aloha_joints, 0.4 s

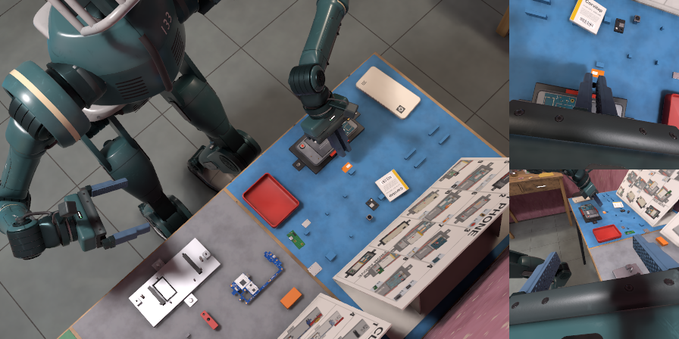R joints -13 32 43 139 -66 89 -49, 287 -232 201, 34 88 -32, 94 -30 18, 110. L joints 58 54 -70 123 -140 78 63, 488 199 54, 58 -3 -81, -6 -100 -1, 8. Torso joints 330. Base. Camera 791 -321 1400, -29 24 -93, 73 68 -5
[1.020, 0.936, -1.215, 2.139, -2.443, 1.368, 1.105, 0.07, -0.230, 0.567, 0.755, 2.423, -1.152, 1.559, -0.853, 1.00, 0.330, 0.000, 0.000, 0.000]

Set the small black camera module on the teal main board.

[0.919, 1.238, -1.183, 2.340, -2.417, 1.238, 1.106, 0.07, -0.229, 0.568, 0.754, 2.423, -1.153, 1.559, -0.853, 1.00, 0.330, 0.000, 0.000, 0.000]
